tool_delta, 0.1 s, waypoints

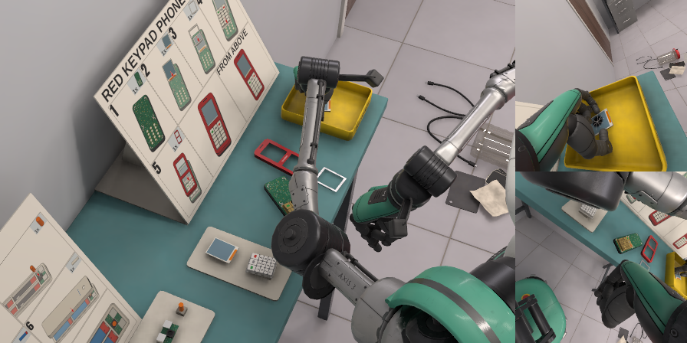R 234 1153 755, 25 96 -12, -86 28 42, 0, tips 21 44 80, 17 48 125, 6 44 74, -10 40 66, -22 38 60. L 149 1164 1094, 1 100 0, -6 0 -100, 19, tips 17 -24 106, 17 -70 107, 6 -45 63, -10 -43 56, -22 -41 51. Base. Camera 1164, 2 78 62, 100 -2 0

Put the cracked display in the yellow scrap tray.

R500501500499501500500t500500500i499500500m500500500r500500500l500500501 L500500496500499499502t500502500i500499500m500500500r500501500l500500500 B500500500
